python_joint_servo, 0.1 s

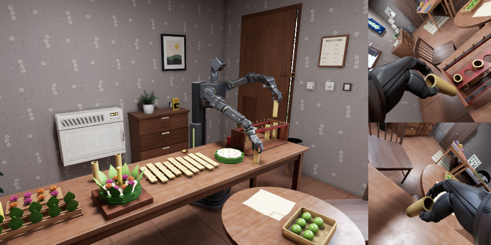R joints 83 57 -117 48 91 -29 29, 605 -574 875, 0 0 -100, 88 -47 0, 39, tips 12 13 104, 20 65 105, 5 64 105, -8 34 55, -18 32 50. L joints 114 27 -108 82 95 -53 28, 624 61 1131, 0 0 -100, -88 47 0, 29, tips 13 -19 104, 20 -60 105, 5 -62 105, -9 -36 47, -18 -35 43. Torso joints 749. Base. Camera 893 -2164 1488, -46 85 -25, 88 47 -1
right.servo_j([1.453, 0.993, -2.040, 0.838, 1.594, -0.502, 0.505])
right.gripper.move(0.039)
right.move_thumb(0.012, 0.013, 0.104)
right.move_index(0.020, 0.065, 0.105)
right.move_middle(0.005, 0.064, 0.105)
right.move_ring(-0.008, 0.034, 0.055)
right.move_little(-0.018, 0.032, 0.050)
left.servo_j([1.988, 0.478, -1.892, 1.432, 1.659, -0.922, 0.496])
left.gripper.move(0.029)
left.move_thumb(0.013, -0.019, 0.104)
left.move_index(0.020, -0.060, 0.105)
left.move_middle(0.005, -0.062, 0.105)
left.move_ring(-0.009, -0.036, 0.047)
left.move_little(-0.018, -0.035, 0.043)
torso.move(0.749)
base.move(0.000, 0.000, 0.000)

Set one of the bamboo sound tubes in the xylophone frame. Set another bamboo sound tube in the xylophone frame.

right.servo_j([1.452, 0.993, -2.042, 0.838, 1.593, -0.500, 0.508])
right.gripper.move(0.032)
right.move_thumb(0.012, 0.017, 0.104)
right.move_index(0.020, 0.061, 0.105)
right.move_middle(0.005, 0.060, 0.105)
left.servo_j([1.976, 0.317, -1.903, 1.378, 1.618, -0.904, 0.632])
left.gripper.move(0.015)
left.move_thumb(0.014, -0.039, 0.098)
left.move_index(0.018, -0.052, 0.103)
left.move_middle(0.005, -0.051, 0.101)
left.move_little(-0.018, -0.035, 0.042)
